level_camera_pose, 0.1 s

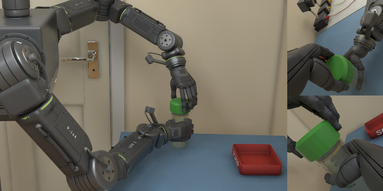R 124 569 1343, 11 16 98, 99 -1 -11, 24, tips 13 16 103, 18 55 104, 4 51 104, -10 58 101, -22 67 91. L 116 498 1321, -1 100 3, -43 -3 90, 60, tips 13 -7 105, 18 -79 106, 3 -79 105, -11 -76 102, -24 -78 91. Base. Camera 1466, 0 34 94, 100 -1 0
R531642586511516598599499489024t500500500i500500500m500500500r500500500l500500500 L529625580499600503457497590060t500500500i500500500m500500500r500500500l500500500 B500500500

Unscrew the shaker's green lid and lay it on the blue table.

R531643586511516598599500489009t498524495i499484496m500495498r500495499l501499500 L530624579499600501418499557045t502469494i499516501m500510500
